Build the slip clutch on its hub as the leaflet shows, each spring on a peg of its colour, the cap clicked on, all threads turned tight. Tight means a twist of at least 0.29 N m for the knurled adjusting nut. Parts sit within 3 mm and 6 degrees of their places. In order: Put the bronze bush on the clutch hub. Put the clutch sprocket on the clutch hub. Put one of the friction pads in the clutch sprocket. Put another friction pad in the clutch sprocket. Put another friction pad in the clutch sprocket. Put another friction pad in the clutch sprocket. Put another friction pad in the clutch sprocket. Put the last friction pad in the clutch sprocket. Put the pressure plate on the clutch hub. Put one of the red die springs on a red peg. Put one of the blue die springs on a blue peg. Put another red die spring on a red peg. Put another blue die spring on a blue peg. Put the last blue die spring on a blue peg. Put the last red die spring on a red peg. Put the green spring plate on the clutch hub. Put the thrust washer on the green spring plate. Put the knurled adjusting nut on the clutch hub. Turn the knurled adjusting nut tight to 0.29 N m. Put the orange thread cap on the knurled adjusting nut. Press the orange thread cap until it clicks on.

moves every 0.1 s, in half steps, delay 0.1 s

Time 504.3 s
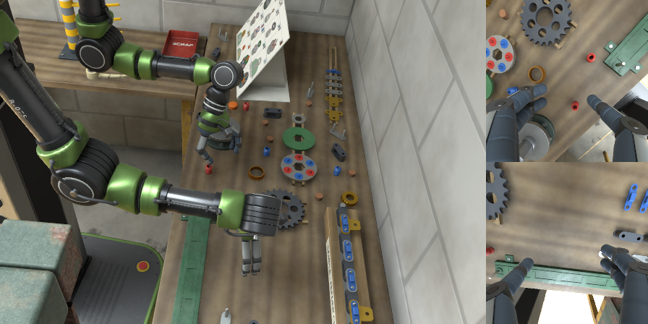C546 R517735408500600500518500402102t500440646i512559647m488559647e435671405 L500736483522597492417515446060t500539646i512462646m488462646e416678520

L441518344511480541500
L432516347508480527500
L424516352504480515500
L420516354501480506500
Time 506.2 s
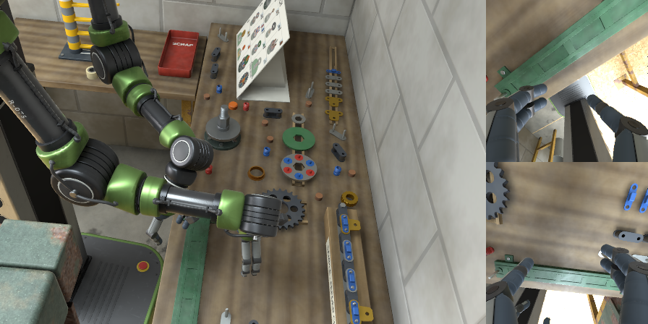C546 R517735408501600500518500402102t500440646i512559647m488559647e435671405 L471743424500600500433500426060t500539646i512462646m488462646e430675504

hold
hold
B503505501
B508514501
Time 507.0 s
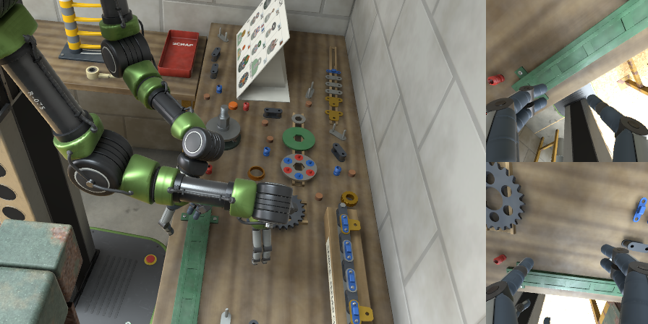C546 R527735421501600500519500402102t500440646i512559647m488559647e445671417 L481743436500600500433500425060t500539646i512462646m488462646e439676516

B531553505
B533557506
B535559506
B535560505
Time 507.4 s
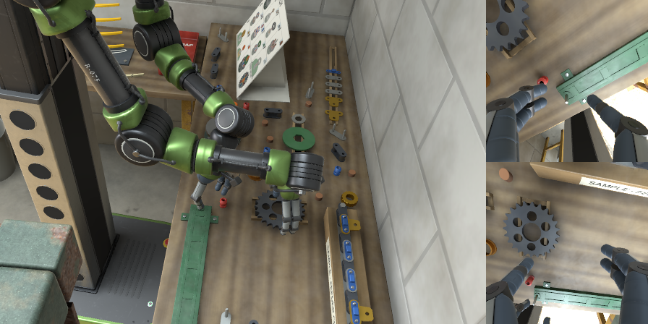C546 R545735444501600500521500402102t500440646i512559647m488559647e463671439 L499743459500600500435500424060t500539646i512462646m488462646e456675538

B535559505
B533557505
B531553506
L497500498 B527548505
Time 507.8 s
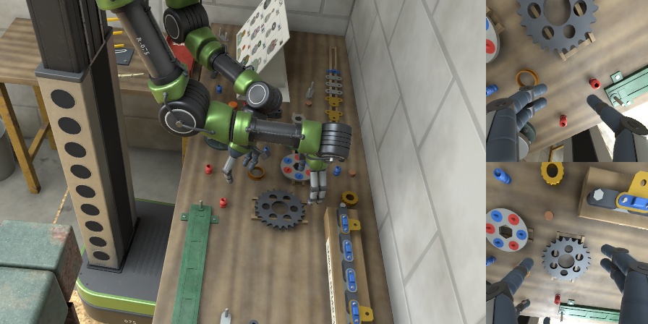C546 R564735468500600500522500403102t500440646i512559647m488559647e481671461 L518743482500600500436500423060t500539646i512462646m488462646e473675560

B524541504
B520533503
B515524502
B509515501
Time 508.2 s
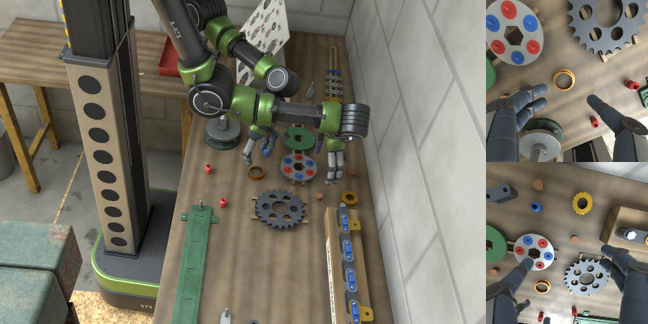C546 R574735483500600500523500403102t500440646i512559647m488559647e492671475 L528743497500600500437500423060t500539646i512462646m488462646e482676574

hold
hold
R495498496
hold
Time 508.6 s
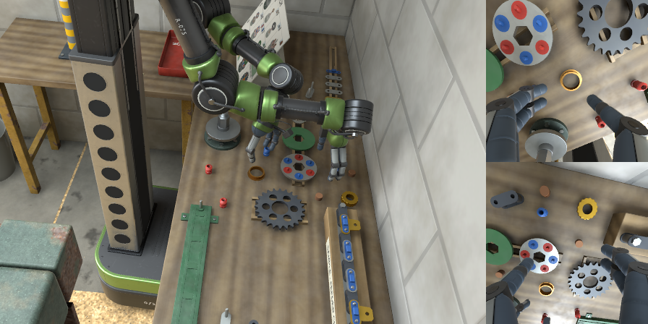C546 R575735484501600500523500403102t500440646i512559647m488559647e493671477 L529743498500600500437500423060t500539646i512462646m488462646e483676576

hold
hold
hold
hold
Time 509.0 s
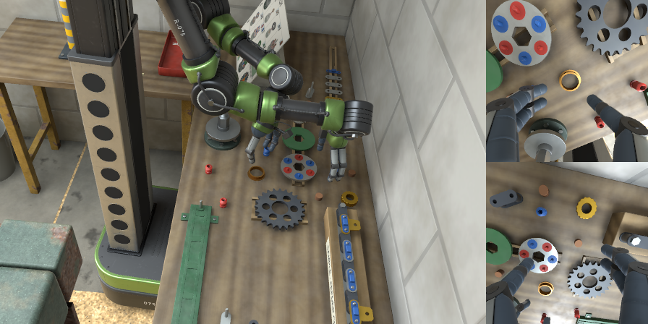C546 R575735484500600500523500403102t500440646i512559647m488559647e493671477 L529743498500600500437500423060t500539646i512462646m488462646e483675576

hold
hold
hold
hold
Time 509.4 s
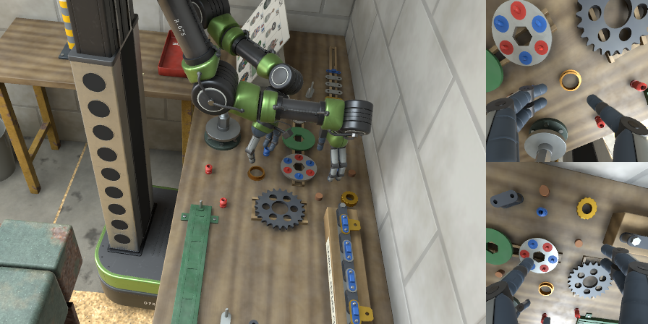C546 R575735484501600500523500403102t500440646i512559647m488559647e493671477 L529743498500600500437500423060t500539646i512462646m488462646e483676576

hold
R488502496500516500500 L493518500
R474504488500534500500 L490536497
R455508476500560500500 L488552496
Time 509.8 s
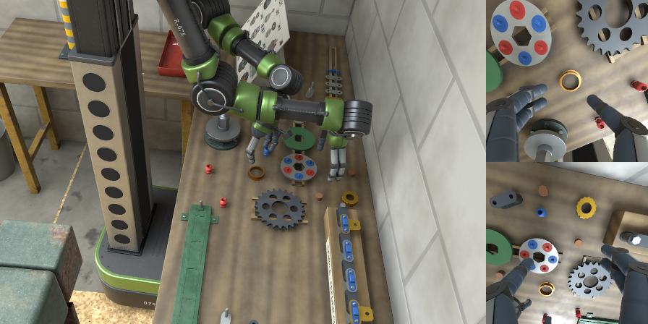C546 R574735483500600500517500401102t500440646i512559647m488559647e491672477 L528745498500600500437500423060t500539646i512462646m488462646e483675575

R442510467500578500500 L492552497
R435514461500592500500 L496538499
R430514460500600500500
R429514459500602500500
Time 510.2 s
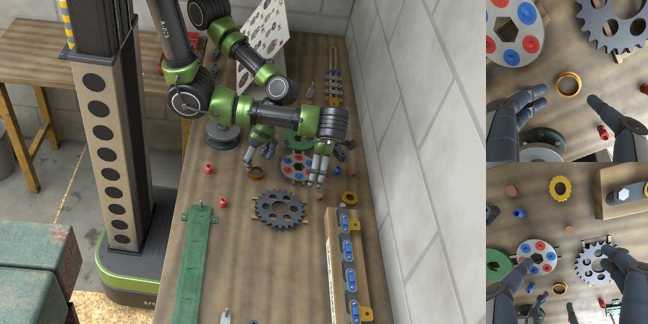C546 R564737477500600500470500405102t500440646i512559647m488559647e474676477 L528752497500600500437500423060t500539646i512462646m488462646e484675574

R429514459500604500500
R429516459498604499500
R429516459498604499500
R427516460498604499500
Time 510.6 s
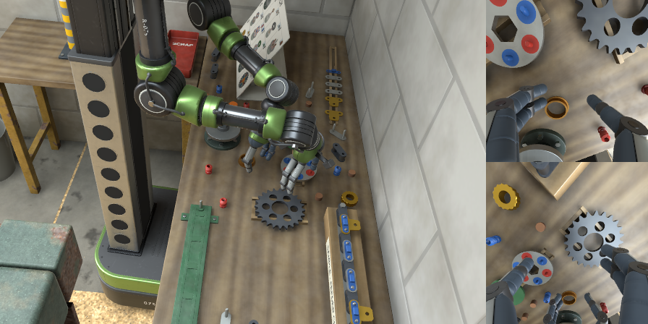C546 R553740470499600500422500437102t500440646i512559647m488559647e456678481 L528753497500600500437500423060t500539646i512462646m488462646e484675574

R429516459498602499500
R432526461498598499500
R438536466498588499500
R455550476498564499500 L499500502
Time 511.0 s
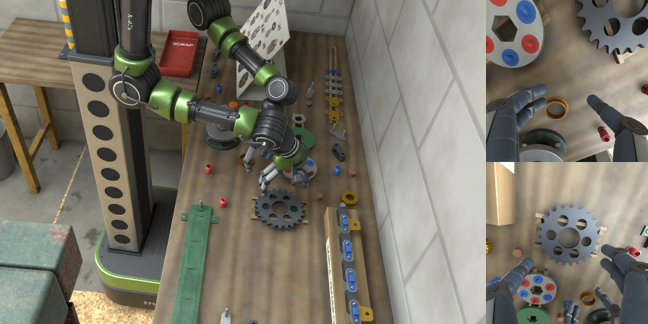C546 R542744463499600500401499488102t500440646i512559647m488559647e443676485 L528752497500600500437500423060t500539646i512462646m488462646e484675574

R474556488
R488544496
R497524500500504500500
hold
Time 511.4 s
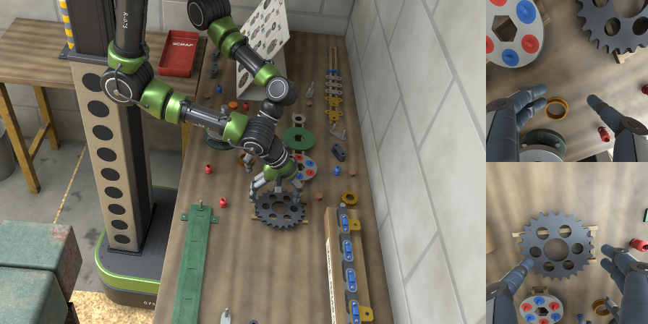C546 R539752462500600500400500504102t500440646i512559647m488559647e441676486 L528753497500600500437500423060t500539646i512462646m488462646e485675574

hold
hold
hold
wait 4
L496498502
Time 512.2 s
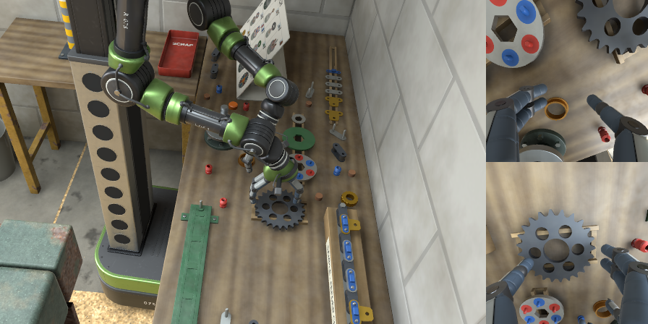C546 R539752462500600500400500504102t500440646i512559647m488559647e441676486 L528753497500600500437500423060t500539646i512462646m488462646e484675574

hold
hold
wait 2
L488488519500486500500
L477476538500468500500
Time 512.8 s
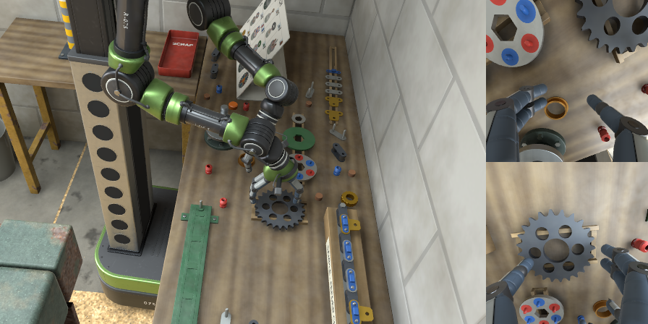C546 R539752462500600500400500504102t500440646i512559647m488559647e441676486 L527752497500600500437500423060t500539646i512462646m488462646e484675575

L461470561500450500500
L454474571498440499500
L463500559498452499500
L478524536498470499500
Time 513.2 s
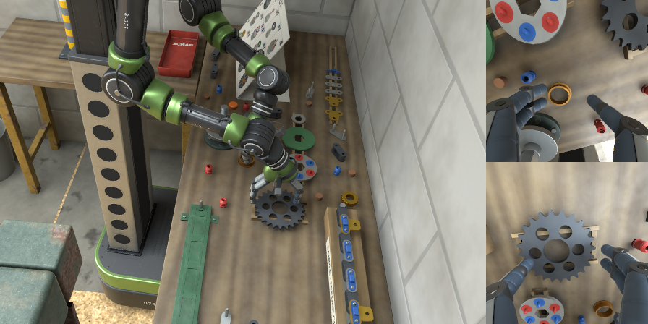C546 R539752462500600500400500504102t500440646i512559647m488559647e441676486 L522749506500600500459500409060t500539646i512462646m488462646e472678588

L492530514
hold
hold
L497502500
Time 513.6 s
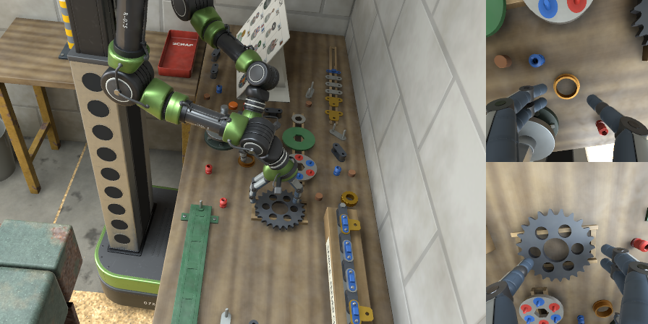C546 R539752462500600500400500504102t500440646i512559647m488559647e441676486 L520752509500600499467500405060t500539646i512462646m488462646e471678590

R497498500
hold
hold
hold
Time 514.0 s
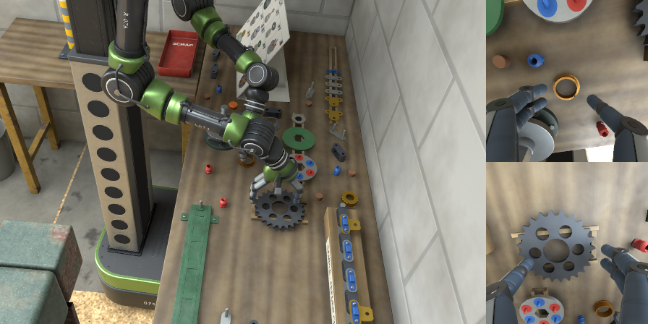C546 R539752462500600500400500504102t500440646i512559647m488559647e441676486 L520753509500600499467500405060t500539646i512462646m488462646e471678590

hold
L499516502502500501500
L499532502
L499544502
L499544502
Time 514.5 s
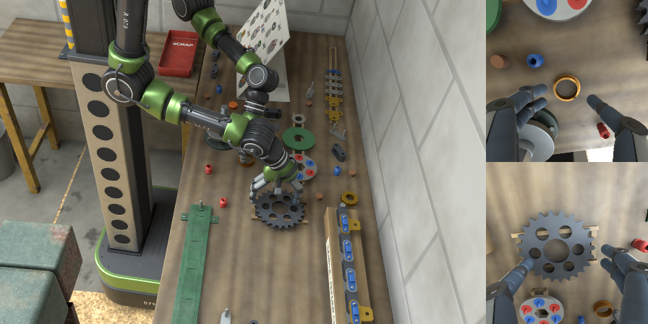C546 R539752462500600500400500504102t500440646i512559647m488559647e441676486 L520756509500600500467500405060t500539646i512462646m488462646e472678589

L499530502
L499516502
hold
hold
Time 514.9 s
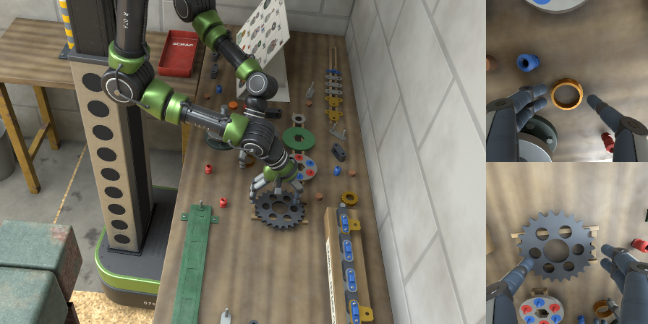C546 R539752462500600500400500504102t500440646i512559647m488559647e441676486 L520761509500600500467500405060t500539646i512462646m488462646e473677588

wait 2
L497504500
L497506500
L497510500
L499510502
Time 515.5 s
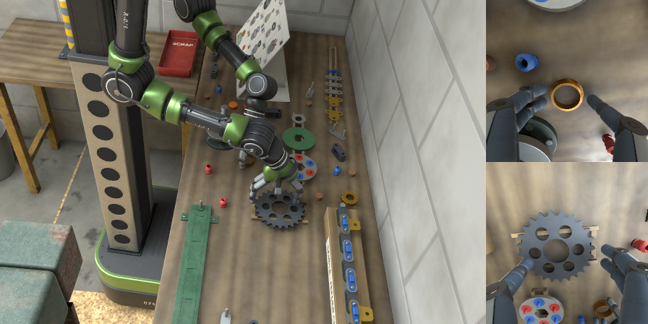C546 R539752462500600500400500504102t500440646i512559647m488559647e441676486 L520761509500600500467500405060t500539646i512462646m488462646e473677587

L499512502
L499498502
hold
hold
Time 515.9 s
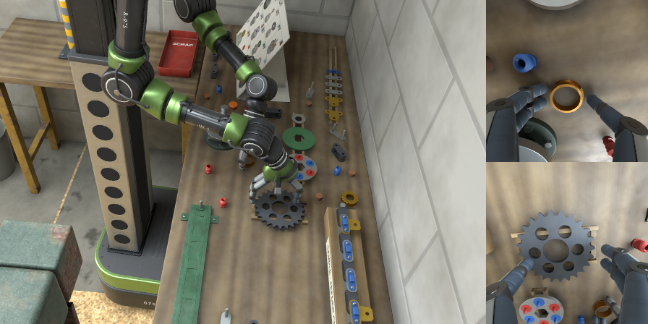C546 R539752462500600500400500504102t500440646i512559647m488559647e441676486 L520762509500600500467500405060t500539646i512462646m488462646e473677587

hold
hold
hold
hold
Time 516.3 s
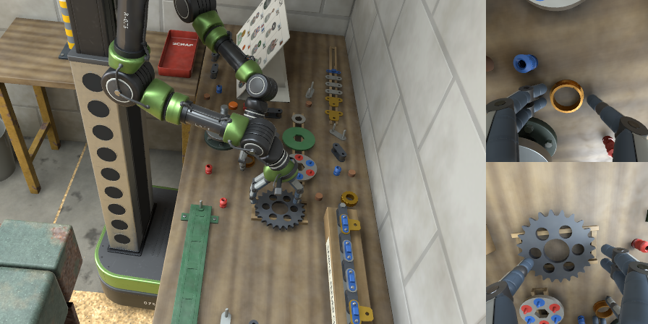C546 R539752462500600500400500504102t500440646i512559647m488559647e441676486 L520762509500600500467500405060t500539646i512462646m488462646e473677587

hold
L499498502
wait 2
L497498500t500492500i500508500m500508500
Lt500488500i500512500m500512500
Lt500488500i500512500m500512500
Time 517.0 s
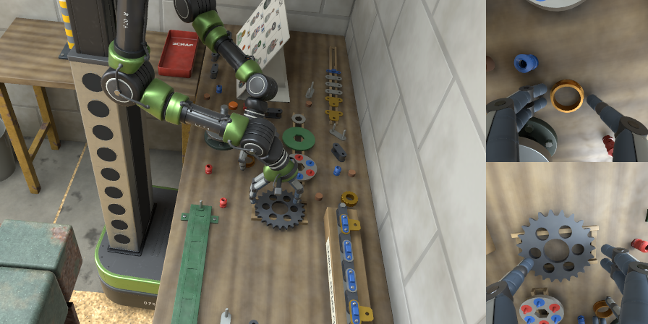C546 R539752462500600500400500504102t500440646i512559647m488559647e441676486 L520762509500600500467500405053t500535646i512465647m488465647e473677587

Lt500497499i500502500m500502500
Lt500494498i500503499m500504499
Lt500490497i500506498m500507498
L499484502t500489497i500508498m500509498
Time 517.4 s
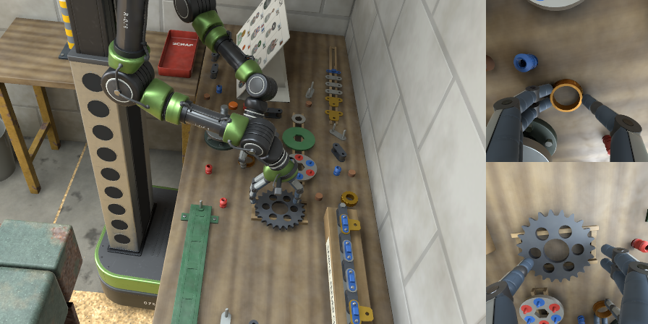C546 R539752462500600500400500504102t500440646i512559647m488559647e441676486 L520762509500600500467500405042t500529645i512471646m488470647e473677587

L498458503i500509498m500509498
L488424516500502500500
L471392536500504500500
L455372556500506500500
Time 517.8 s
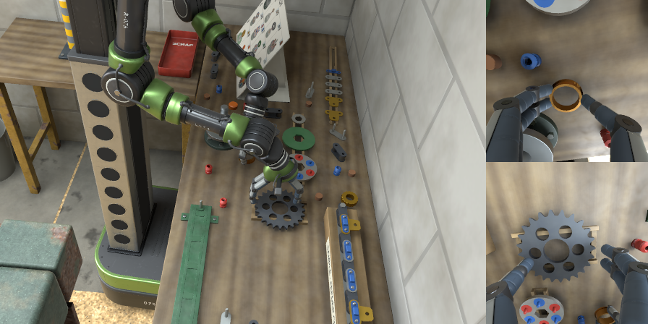C546 R539752462500600500400500504102t500440646i512559647m488559647e441676486 L520754510500600500467500406040t500528645i512471646m488471646e470678591

L444364571500506500500
L438360579501506498500
L436360582500506500500
L436382582500506500500
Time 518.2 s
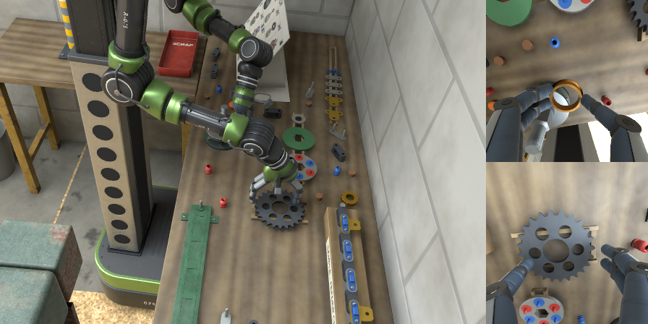C546 R539752462500600500400500504102t500440646i512559647m488559647e441676486 L511733521500600500464500407040t500528645i512471646m488471646e459676604

L437424580502506501500
L449478564502506501500
L467524540
L486540519
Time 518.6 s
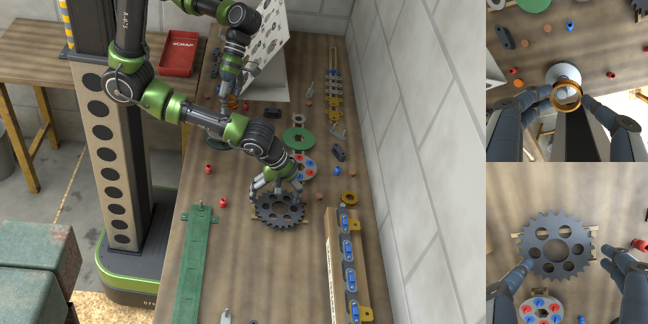C546 R539752462500600500400500504102t500440646i512559647m488559647e441676486 L502721533500600500461500408040t500528645i512471646m488471646e450672613

L495532506
L499516502
hold
hold
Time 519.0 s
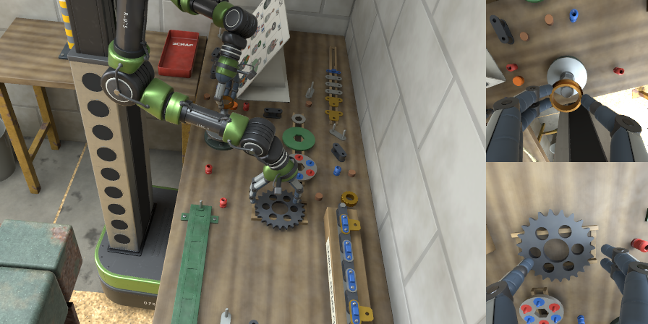C546 R539752462500600500400500504102t500440646i512559647m488559647e441676486 L501726534500600500460500408040t500528645i512471646m488471646e449672613

hold
hold
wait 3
L497514498
L496530499
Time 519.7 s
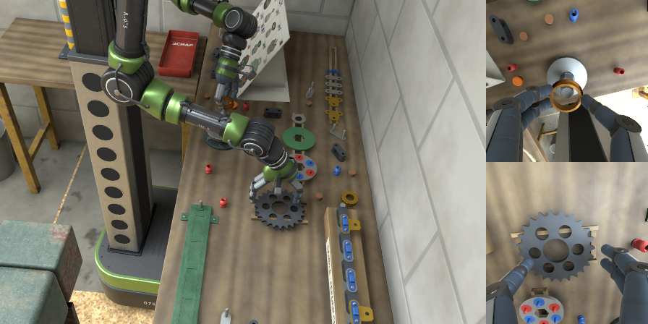C546 R539752462500600500400500504102t500440646i512559647m488559647e441676486 L501726534500600500460500408040t500528645i512471646m488471646e449672613

L496550499
L497562500
L497572500
L500574500
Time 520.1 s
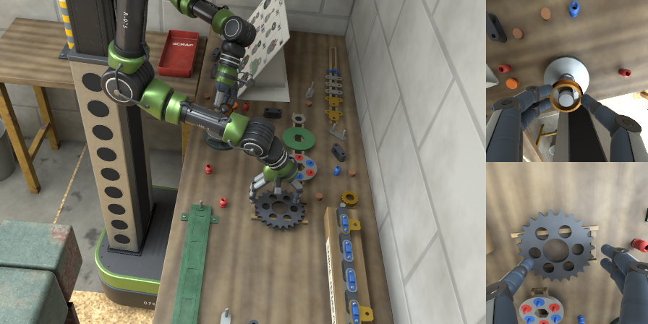C546 R539752462500600500400500504102t500440646i512559647m488559647e441676486 L500736534500600500460500408040t500528645i512471646m488471646e449672613

L499568502
L499556502
L497536500
hold
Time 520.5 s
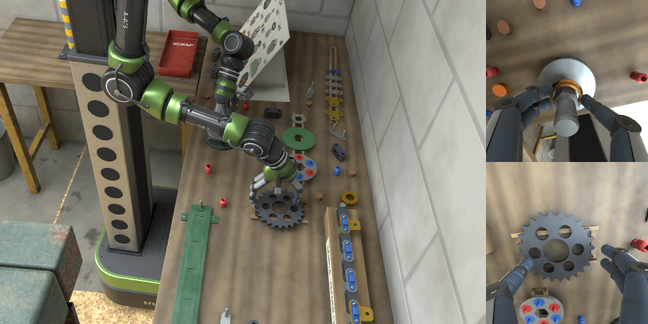C546 R539752462500600500400500504102t500440646i512559647m488559647e441676486 L500746534500600500460500408040t500528645i512471646m488471646e450673612

hold
L500500500
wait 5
L498502499
L498506499
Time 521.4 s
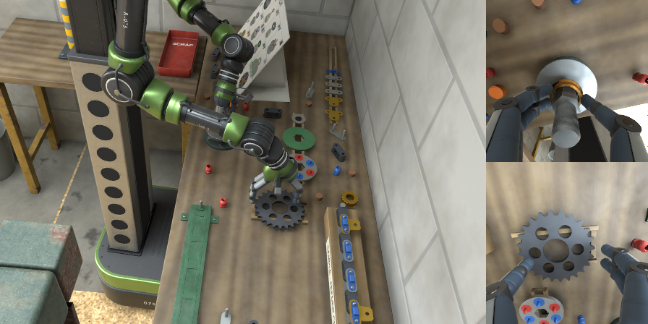C546 R539752462500600500400500504102t500440646i512559647m488559647e441676486 L501747534500600500460500408040t500528645i512471646m488471646e450673612

L498510499502500501500
L499512502
L499514502
L499514502
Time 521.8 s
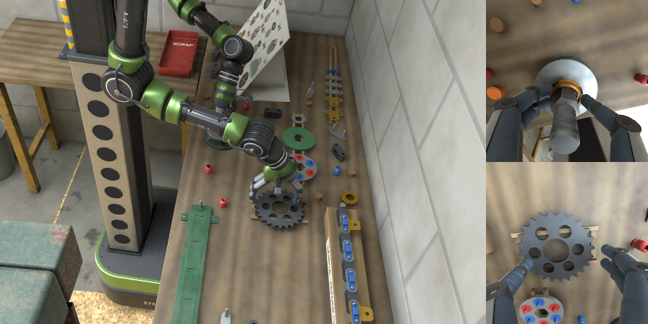C546 R539752462500600500400500504102t500440646i512559647m488559647e441676486 L500748534499600501460500408040t500528645i512471646m488471646e451673612

L497512500
L497512500
L497512500
hold
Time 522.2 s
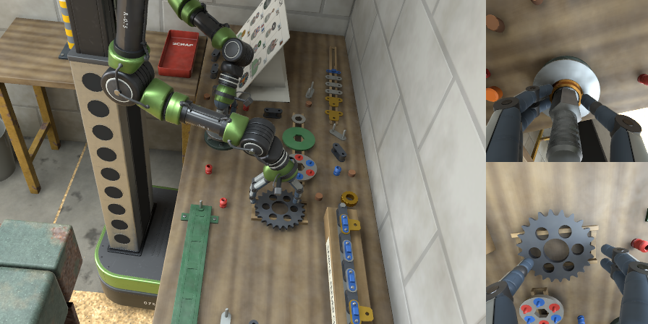C546 R539752462500600500400500504102t500440646i512559647m488559647e441676486 L500750534499600501460500408040t500528645i512471646m488471646e451673611

L499506502
L499500502
hold
hold
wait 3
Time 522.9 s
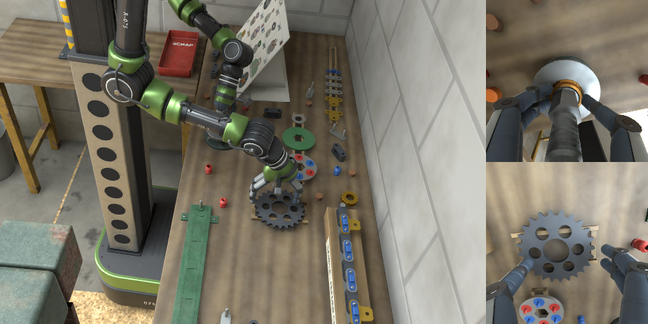C546 R539752462500600500400500504102t500440646i512559647m488559647e441676486 L500751534499600501460501408040t500529645i512471646m488471646e451673611

R498518496
R499536494
R499550494
R500550497
R498536499
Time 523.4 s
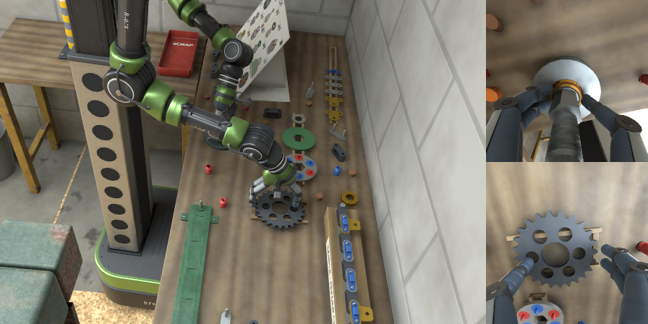C546 R539757461500600500400500504102t500440646i512559647m488559647e443676485 L500751534499600501460501408040t500529645i512471646m488471646e451673611

hold
hold
hold
Lt500491499m500509498
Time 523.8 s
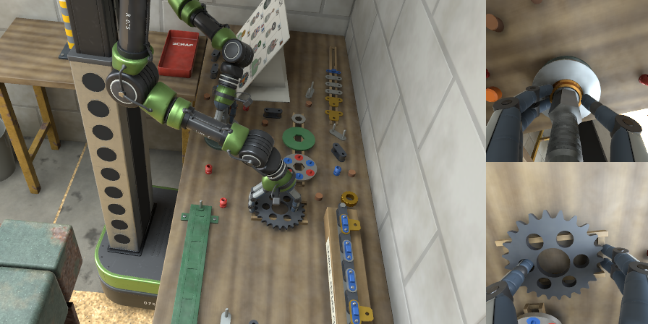C546 R539761461500600500400500504102t500440646i512559647m488559647e444676485 L500751534499600501460501408040t500529645i512472646m488471646e451673611

hold
Rt500508500i500492500m500492500 Lt500495499i500504499m500505499
Rt500503500i500498500m500498500 Lt500500499i500499500m500500501
Rt500513501i500490501m500490501 Lt500501499i500498500m500498500
Rt500505500i500496500m500496500 Lt500502500i500497500m500497500
Rt500516500i500487500m500486500 Lt500503500i500497500m500496500
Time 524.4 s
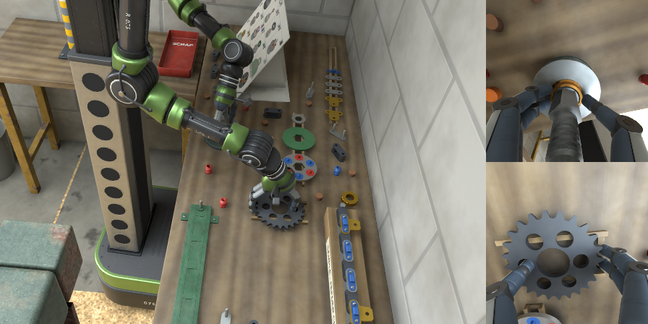C546 R539761461500600500400500504092t500445646i512554647m488555647e443676485 L500751534499600501460500408044t500531645i512470646m488470646e451673611

Rt500527498i500478499m500478499
Rt500531497i500476499m500476499 Li500498500m500497500
Rt500532497i500474499m500474499
L500486500m500498500
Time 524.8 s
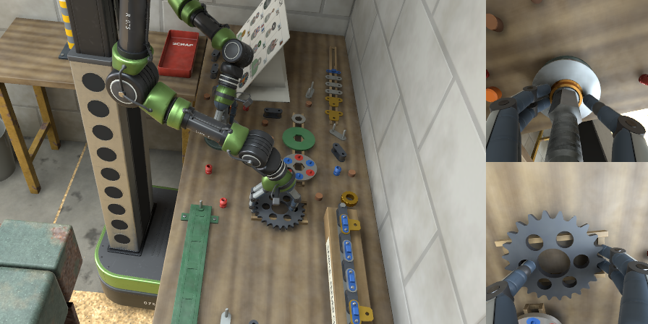C546 R539761461500600500400500504089t500447645i512553647m488554647e444676485 L500751534499600501460500408049t500533645i512467646m488467646e451673611

Rt500530497 L503462500500502500500m500498500
Ri500475499 L522452494500520500500t500501500m500499500
L555462487500548500500
Rt500529497i500476499m500475499 L588486479498576499500t500501501
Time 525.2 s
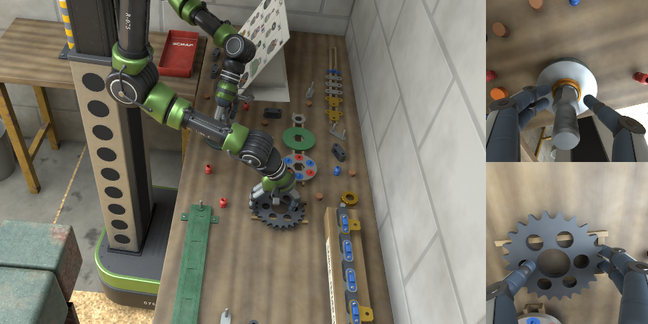C546 R539761461500600500400500504089t500447645i512553647m488554647e444676485 L503745533500600501452500412050t500534645i512467646m488466646e453674609

L612510474500594500500t500501501i500499501
R500488500 L622524472500602500500
R500472500t500527498i500477499m500476499 L624530471500604500500
R495448506501496498500m500477499 L620528478496602495500
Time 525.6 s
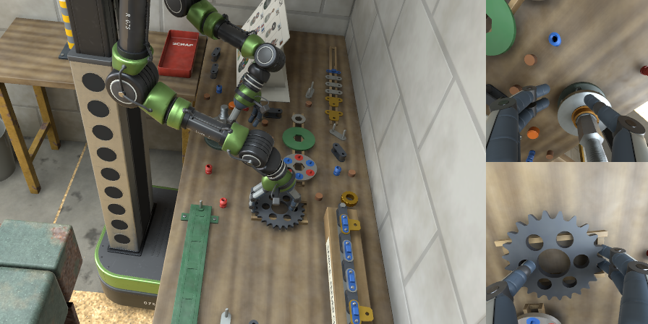C546 R539760461499600500400499504090t500447645i512553647m488554647e443676485 L522748529500600500414501450052t500535646i512466647m488466646e470678590

R490426517500490497500t500526498 L610524488492602484500
R474412541500474497500i500478499 L600520500488600476500
R457416573498454499500 L590516513488600469500
R441424601500436500500 L582510527494600468500
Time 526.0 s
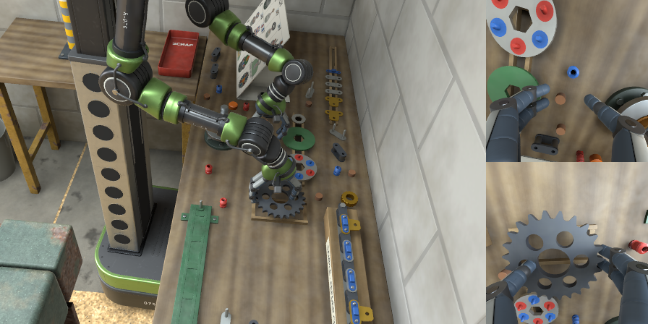C546 R536748466500600500400500492090t500447645i512553647m488554647e436675486 L540752527509599493401510503052t500535646i512466647m488466646e484676581

R431432621500424500500 L577504541503600472500
R427434630501416498500 L572498554512602477500
R424434633503412500500 L567492568519602482500
R423434635503412500500 L560488580524602488500
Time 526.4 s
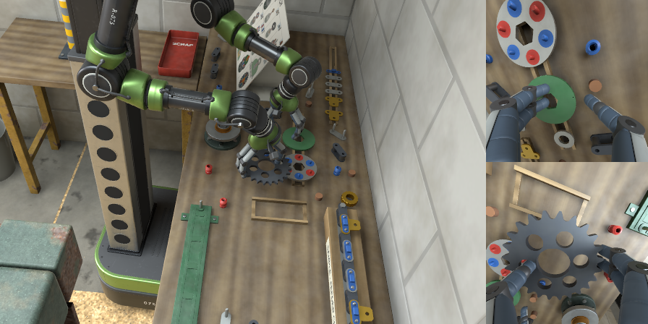C546 R525738486500600499413499450090t500447645i512553647m488554647e424671483 L553752535518598488420521556052t500535646i512466647m488466646e487675579

R423434635503412500500t500525499i500479500m500478500 L554482591528600499500
R423436635502412501500 L549478597530598510500
R423436635502412501500 L547476601529598522500
R426440632502414501500t500526499 L544478604523598522500
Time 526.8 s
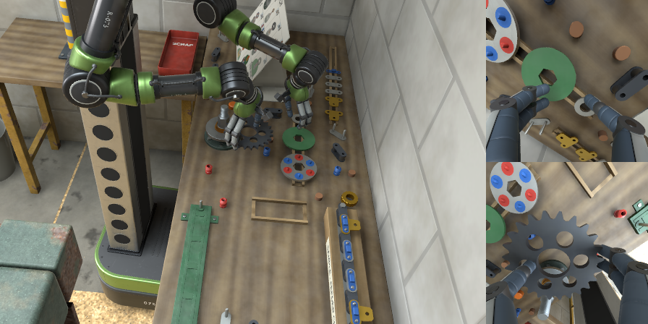C546 R515729504500600499442499419090t500447645i512553647m488554647e420669474 L561750548512599493456511589052t500535646i512466647m488466646e489675579

R428446626503418500500i500478499 L545478607518602516500
R437468610503428500500 L544476611510604507500
R448502589502444501500 L543474613506606502500
R464528561502462501500 L541484611503602500500
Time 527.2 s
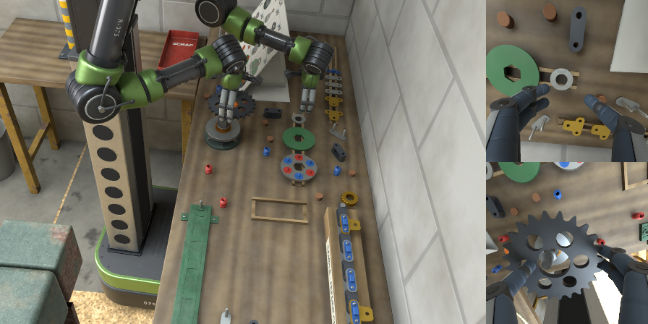C546 R503722525501600499486499401090t500447645i512553647m488554647e428670460 L569746567499600499518501598052t500535646i512466647m488466646e487676583

R479542534502478501500 L540500603502598497500
R491536516 L533522582502578497500
R496524505 L520542550501550496500
L508546523
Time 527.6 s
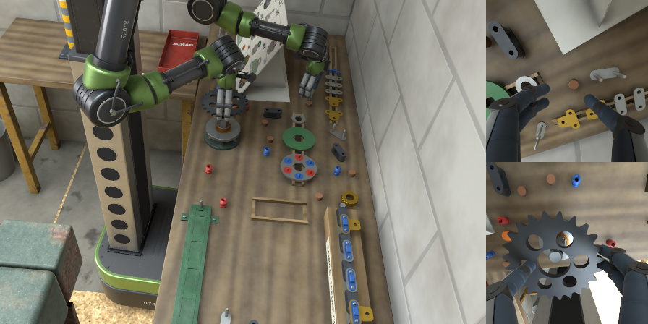C546 R500729529501600499496499400090t500447645i512553647m488554647e431671460 L575748582499600500560500580052t500535646i512466647m488466646e482677587

L501532506500510497500
R497496500
hold
R497496500502500501500 L497500500
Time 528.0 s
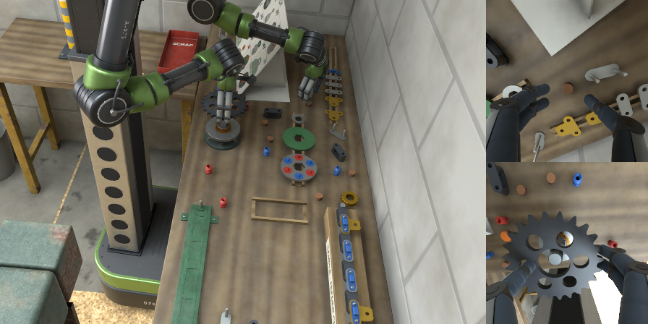C546 R501729530501600499496499400090t500447645i512553647m488554647e431671460 L575752583500600500563500577052t500535646i512466647m488466646e482677588

R497496500
hold
hold
R498510499502502501500 Lt500491500i500509500m500508501
R498524499 Lt500488500i500512500m500512501
